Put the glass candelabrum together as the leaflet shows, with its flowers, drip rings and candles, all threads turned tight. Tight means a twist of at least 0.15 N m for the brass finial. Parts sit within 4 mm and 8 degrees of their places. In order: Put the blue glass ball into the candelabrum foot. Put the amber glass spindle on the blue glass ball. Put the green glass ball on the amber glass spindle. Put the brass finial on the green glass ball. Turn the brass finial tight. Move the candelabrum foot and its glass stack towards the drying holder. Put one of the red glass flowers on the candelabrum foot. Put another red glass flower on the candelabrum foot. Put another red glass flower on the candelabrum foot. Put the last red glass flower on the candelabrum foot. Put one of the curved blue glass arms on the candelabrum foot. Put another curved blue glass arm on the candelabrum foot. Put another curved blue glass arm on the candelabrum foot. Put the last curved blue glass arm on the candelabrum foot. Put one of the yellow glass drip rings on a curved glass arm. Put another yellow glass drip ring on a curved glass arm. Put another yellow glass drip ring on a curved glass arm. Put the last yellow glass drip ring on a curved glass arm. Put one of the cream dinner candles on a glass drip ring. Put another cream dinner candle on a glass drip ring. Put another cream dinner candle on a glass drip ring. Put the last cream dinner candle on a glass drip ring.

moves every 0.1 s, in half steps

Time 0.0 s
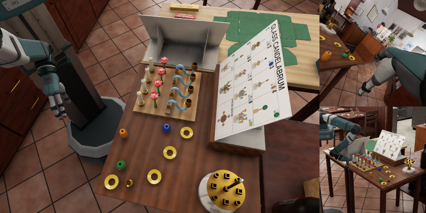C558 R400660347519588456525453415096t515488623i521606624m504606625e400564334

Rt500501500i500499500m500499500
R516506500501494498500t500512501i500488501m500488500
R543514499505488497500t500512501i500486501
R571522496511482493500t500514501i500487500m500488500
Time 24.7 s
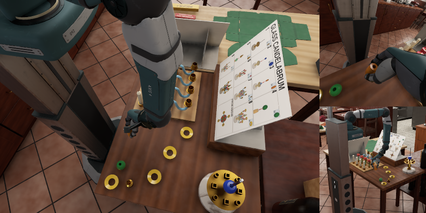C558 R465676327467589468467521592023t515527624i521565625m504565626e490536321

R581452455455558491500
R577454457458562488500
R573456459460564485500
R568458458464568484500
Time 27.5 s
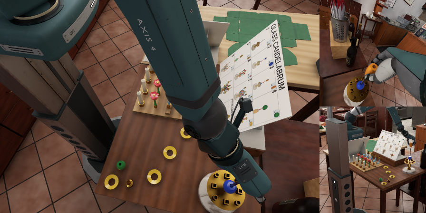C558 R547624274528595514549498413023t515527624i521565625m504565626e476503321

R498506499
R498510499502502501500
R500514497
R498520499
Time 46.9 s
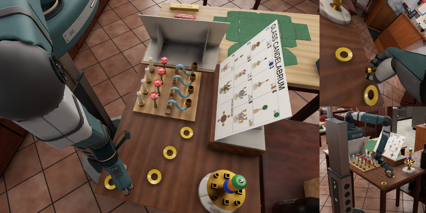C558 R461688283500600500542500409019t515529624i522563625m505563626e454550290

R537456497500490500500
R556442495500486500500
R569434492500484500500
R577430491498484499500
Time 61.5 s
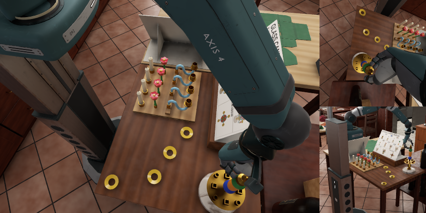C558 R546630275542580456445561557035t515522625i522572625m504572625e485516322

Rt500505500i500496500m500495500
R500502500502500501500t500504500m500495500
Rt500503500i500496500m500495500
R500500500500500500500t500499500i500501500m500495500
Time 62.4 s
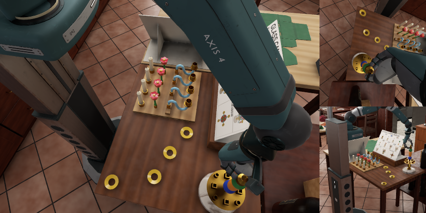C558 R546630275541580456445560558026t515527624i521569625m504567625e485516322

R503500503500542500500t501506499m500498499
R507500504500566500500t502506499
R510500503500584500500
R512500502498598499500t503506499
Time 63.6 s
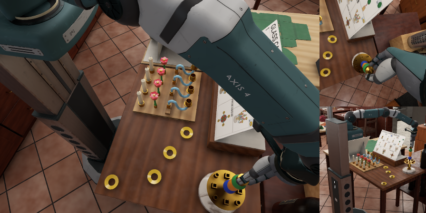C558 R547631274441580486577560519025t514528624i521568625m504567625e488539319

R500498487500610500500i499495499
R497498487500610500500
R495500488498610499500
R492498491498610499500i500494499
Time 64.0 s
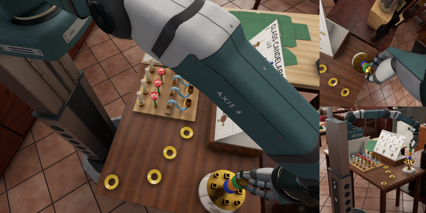C558 R547631273450580533567560456024t514528624i521568625m504567625e486540316

R489498491500610500500
R488500493500610500500
R487500494500610500500
R486498499500610500500
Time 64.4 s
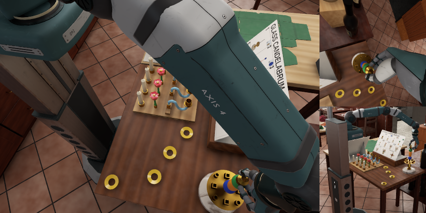C558 R547631273490580559514560421024t515528624i522568625m504567625e483530314

R486498501502610501500
R486498504502610501500
R489498507502610501500
R490498510502610501500
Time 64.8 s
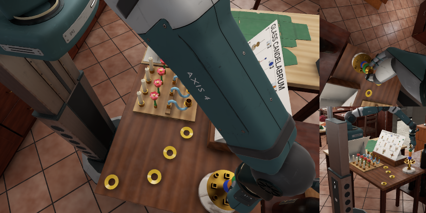C558 R546631273537580547451560437024t515528624i522568625m504567625e481521315

R491500511502610501500
R494500511500610500500
R495498512500606500500
R500498513502596501500
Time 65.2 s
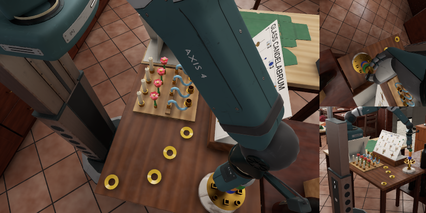C558 R545631274560580506421561491025t515528624i522568625m504567625e482515319

R501498511502582501500
R501498508500562500500
R501498506500542500500t502506499i499496499
R500498503500522500500t501502500i500499500m500499500
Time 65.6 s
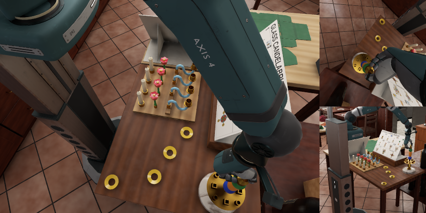C558 R546631274556580478426560530025t515528624i522568625m504567625e483515321

Rt500499500i500501500m500501500
Rt500497500i500503500m500504500
Rt500495500i500505500m500506500
Rt500493500i500507500m500506500
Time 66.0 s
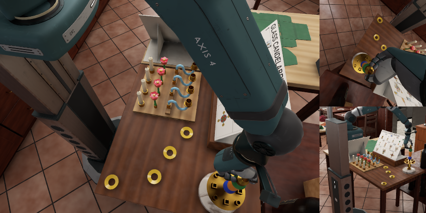C558 R545631275555580476427560532031t515524624i522571625m504571625e483515321

Ri500504500m500504500
hold
hold
hold
hold
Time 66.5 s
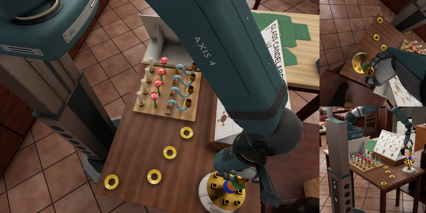C558 R545631275555580476427560532041t515519624i522575625m504575625e483515321

R498500496500480500500
R498500493500456500500
R499500492500434500500
R499500492500416500500
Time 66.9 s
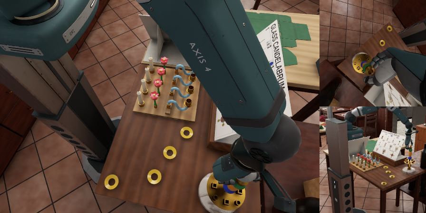C558 R546631274560580498420560503041t515519624i522575625m504575625e483515320

R499500489500402500500
R502500488500394500500
R506500489500390500500
R509500489500390500500
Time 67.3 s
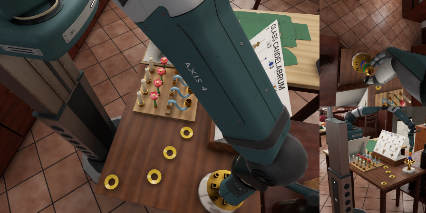C558 R546631273544580541442560445041t515519624i522575625m504575625e481519316

R509500492500390500500
R512500495500390500500
R513500497500390500500
R513500500500390500500
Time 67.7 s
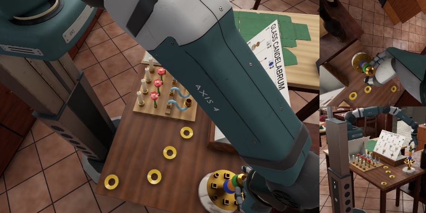C558 R546631273499580561500561420041t515519624i522575625m504575625e483528314

R513500503498388499500
R512502505498388499500
R511500506500390500500
R509500508500390500500
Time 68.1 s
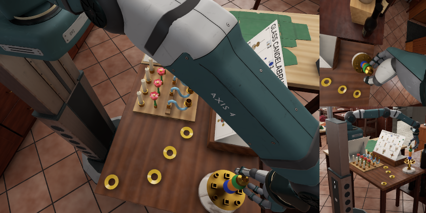C558 R547631273455580540559560447041t515519624i522575625m504575625e485537315

R507500511500390500500
R504500514500390500500
R501500514500390500500
R500500513500390500500
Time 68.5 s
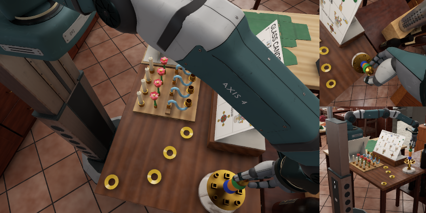C558 R548631274440580494580560507041t515519624i522575625m504575625e488540318

R498500512500390500500
R495500512500390500500
R493498512500390500500
R490498510500390500500
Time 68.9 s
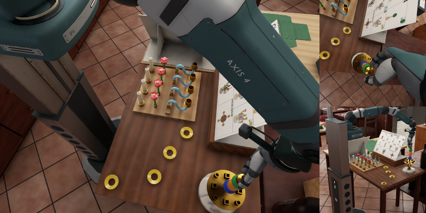C558 R547631275464580452549560563041t515519624i522575625m504575625e489531321

R488498505502388501500
R487500503502388501500
R489500501500390500500
R487500500500394500500
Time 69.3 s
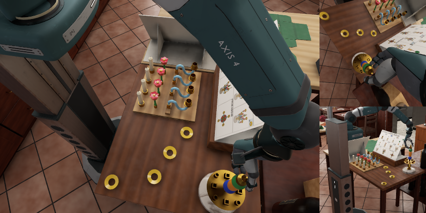C558 R547631275511580441486560579041t515519624i522575625m504575625e488522323

R488498498500406500500
R491498498500420500500
R495500496502440501500
R495500496500460500500t500506500i499494500m500494500
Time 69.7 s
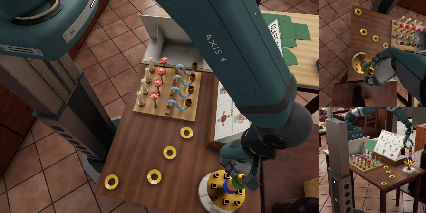C558 R546631275539580454448560561040t515519624i522575625m504574625e485517323

R497500497500480500500t501502500i499499500m500499500
Rt501506500i500497500m500498500
Rt500504500i500495500m500495500
R502500501500500500500i500495500m500495500
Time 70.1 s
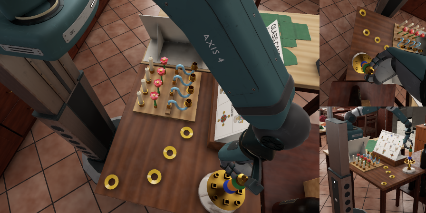C558 R546631275542580457445560558029t515525624i521570626m504569625e485516322

Rt500503500i500498500m500495500
Rt500499500m501500500
Rt500503499i500496499m500499499
R501500498500504500500t500505499i500494499m500498499
R503500500500520500500
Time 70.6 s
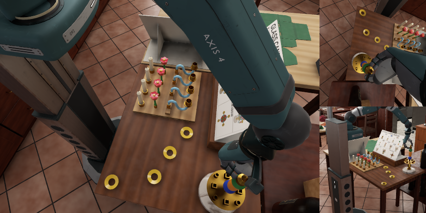C558 R546631275541580456445560558027t515526624i522569625m504567625e485516322

R504500501500542500500
R507500504500566500500
R510500503500584500500t502505499i499495499
R513502500500598500500
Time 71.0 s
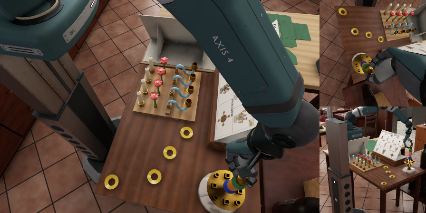C558 R546631275518580443476560576025t514527624i522568625m504566625e487520323

R513502497498606499500t502504499i499497499
R511502496498610499500i499496499
R511502493500610500500t502505499
R510502490500610500500t503506499i500495499m500498500
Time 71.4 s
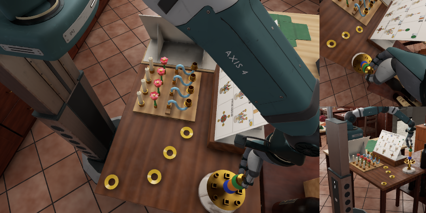C558 R547631275471580447538560570025t514527624i521568625m504566625e489529322

R509502489498610499500t503507499
R505500488498610499500
R503500487500612500500t502508498i499494499m500498499
R500502487500612500500m501497499
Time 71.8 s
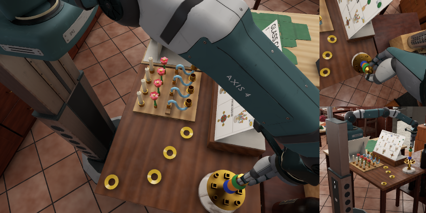C558 R548631274441580486577560519024t515527624i521568625m504566625e489539319

R499502489498610499500
R496500489500610500500
R492500491500608500500
R491502492500608500500
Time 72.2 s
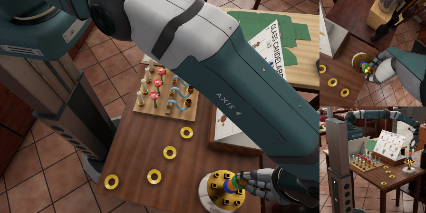C558 R547631273450580533567560456024t514527624i521567625m504566625e486540316

R489500494500610500500
R487500497500610500500t504509498
R487502500500610500500
R487500503500610500500
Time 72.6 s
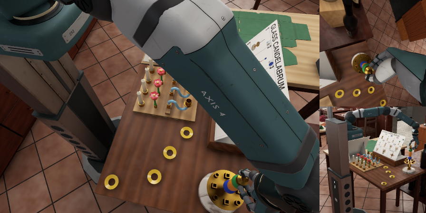C558 R546631273490580559514560421024t514527624i521567625m504566625e483530314

R488500505502610501500
R489500507502610501500
R491500508502610501500
R493500512500610500500
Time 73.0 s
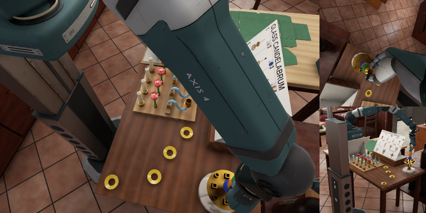C558 R545631273537580548451560437025t515527624i521567625m504566625e481521315

R495500512500610500500
R497500513500610500500
R500500513500606500500
R501500511502596501500
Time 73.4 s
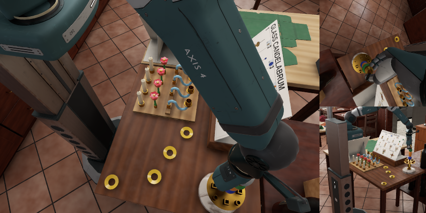C558 R545631274560580506421560492025t515527624i521567625m504566625e482515319

R504500508502582501500
R503500505500562500500
R503500503498542499500t502506499i500496499m500498499
R502500501500522500500t501502500i500499500m500499500
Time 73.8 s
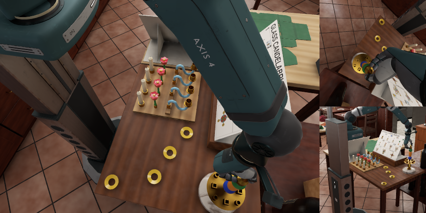C558 R545631275556580478426560530025t515527624i521567625m504566625e483515321

Rt500499500i500501500m500501500
Rt500497500i500503500m500503500
Rt500495500i500505500m500506500
Rt501493500i500507500m500508500
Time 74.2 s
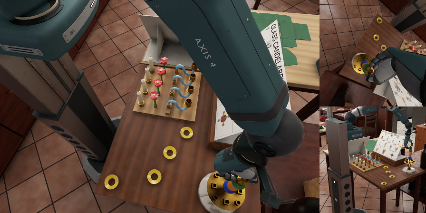C558 R545631274555580476427560532031t515523624i521570626m504569625e484515321

R502502501t501495500
Ri500502500
hold
hold
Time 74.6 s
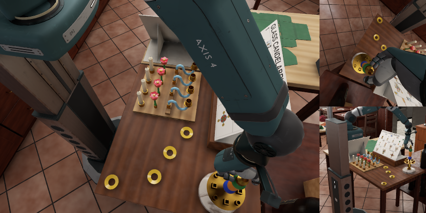C558 R546631275555580476427560532041t515519624i521575626m504575625e484516321

R498498499500480500500
R498498496500456500500
R498500490500434500500
R499500489500416500500
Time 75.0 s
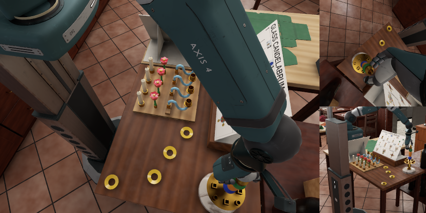C558 R546631274560580498420560503041t515519624i521575626m504575625e483516320

R502500488500402500500
R503500487498394499500
R505500488498390499500
R508500491500390500500
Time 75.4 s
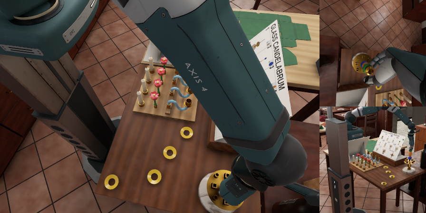C558 R546631273544580541442560445041t515519624i521575626m504575625e481519316

R509500492500390500500
R512500495500390500500
R512500495500390500500
R513500497500390500500
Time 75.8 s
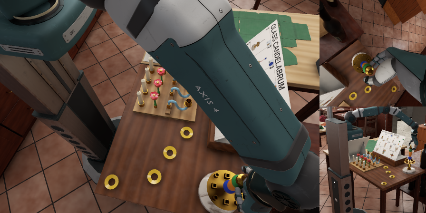C558 R546631273499580560500560420041t515519624i521575626m504575625e483528314

R512500502498388499500
R512500505498390499500
R511500509500390500500
R510500510500390500500
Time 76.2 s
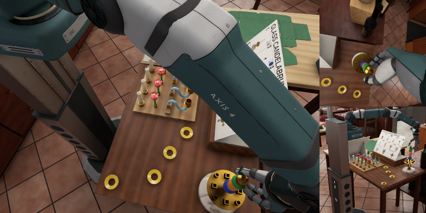C558 R547631273455580540559560446041t515519624i521575626m504575625e485538315

R508500512500390500500
R505500512500388500500
R503500513500390500500
R500500513500390500500
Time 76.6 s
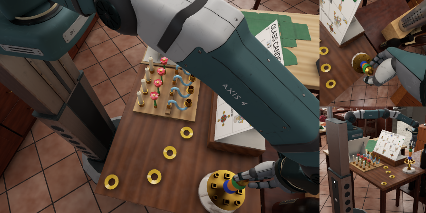C558 R548631274440580494580560507041t515519624i521575626m504575625e488541318

R497500513500390500500
R494500513500390500500
R491498511500390500500
R489498507500390500500
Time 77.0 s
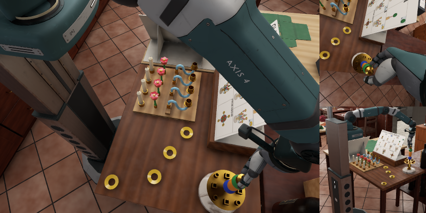C558 R547631275464580452549560563041t515519624i521575626m504575625e489532321

R489498507502390501500
R488500505502390501500
R489500501500390500500
R488498498500394500500
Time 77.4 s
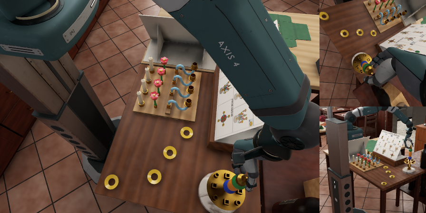C558 R547631275510580441487560579041t515519624i521575626m504575625e488522323

R488498498500404500500
R490500497500420500500
R493500496502440501500
R497500497502460501500t500506500i500494500m500494500
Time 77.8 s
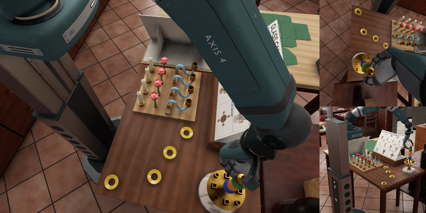C558 R546631275539580454448560561041t515519624i521575626m504575625e485517323

R500500497500480500500t500502500i500498500m500499500
Rt500506500i500496500m500499500
Ri500494500m500495500
R500500500500500500500m500495500
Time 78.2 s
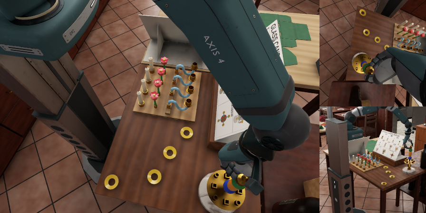C558 R546631275542580457445560558030t516525624i521570626m504570625e485517322

Rt499503500i500500499m500495500
Rt499503500i500501499m500495500
Rt500499500i500497499m501500500
Rt500502499i500493499m500499499
Rt501504499i500492499m500499499
R502500501500504500500t500505499
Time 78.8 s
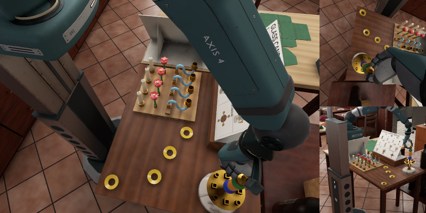C558 R546631275542580457445560558026t515526624i522568625m504567625e485517322

R503500503500520500500i499495499
R506500502500542500500t500505499i499495499m500498499
R507500504500566500500i499494499
R510500503498584499500t501506499
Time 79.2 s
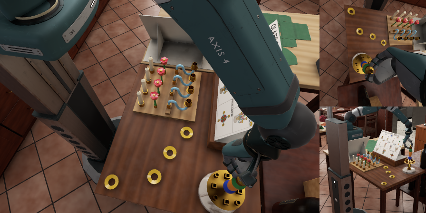C558 R546631275527580447464560571026t515527624i521568625m504567625e486519323

R513500503498598499500
R516498500500606500500t502507498i499493498
R515500497500610500500m500497499
R512500495498610499500
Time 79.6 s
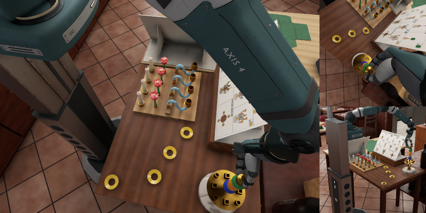C558 R547631275482580443523560576025t515527624i521568625m504567625e489527323

R512500492498610499500
R509500489498610499500
R507498488498610499500
R505498488500610500500
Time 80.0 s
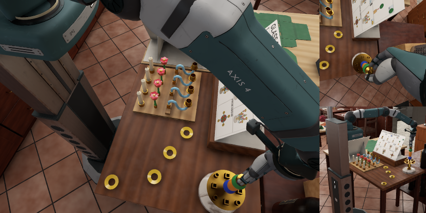C558 R548631274445580474572560535025t515527624i521567625m504567625e489537320

R501500486500610500500
R499500486498610499500
R496498486498610499500
R493498486500610500500
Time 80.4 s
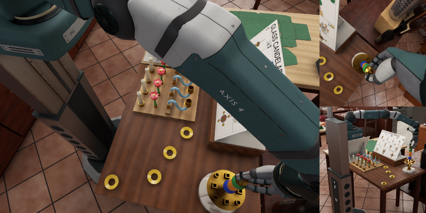C558 R548631273444580522574560471025t515527624i521567625m504567625e487542316

R490498490500610500500
R489498491500610500500
R487498494500610500500t500507499
R487498497500610500500
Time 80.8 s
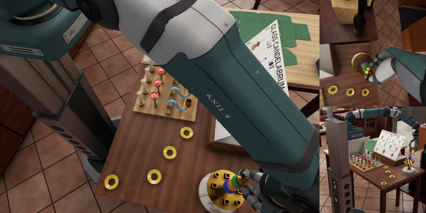C558 R547631273478580556529560426025t515527624i521567625m504567625e484534314

R486498499500610500500
R486498501500610500500
R488498505500610500500
R488498508502610501500
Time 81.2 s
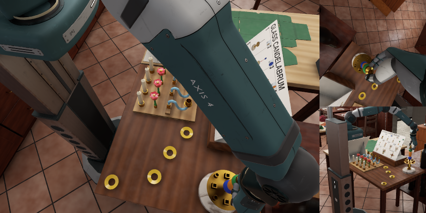C558 R546631273527580554465560428025t514527624i521567625m504567625e482523314

R491500511502610501500
R493500512502610501500
R496498515500608500500
R497498516500606500500
